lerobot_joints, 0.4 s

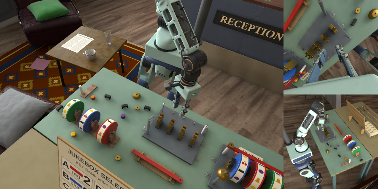R joints 15 35 57 119 -40 48 102, 382 222 150, 0 1 -100, -57 -82 -1, 41. Torso joints 424. Base. Camera 941 279 855, -59 -27 -76, -46 88 5
{"j1.pos": 14.8, "j2.pos": 35.1, "j3.pos": 57.4, "j4.pos": 118.9, "j5.pos": -40.1, "j6.pos": 47.6, "j7.pos": 101.6, "grip.pos": 29, "t1.pos": 424.5, "forward.pos": 0.0, "left.pos": 0.0, "turn_left.pos": 0.0}

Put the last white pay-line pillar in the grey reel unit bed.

{"j1.pos": 33.0, "j2.pos": 32.0, "j3.pos": 60.7, "j4.pos": 124.3, "j5.pos": -39.4, "j6.pos": 46.1, "j7.pos": 88.3, "grip.pos": 29, "t1.pos": 424.4, "forward.pos": 0.1, "left.pos": 0.1, "turn_left.pos": 0.0}
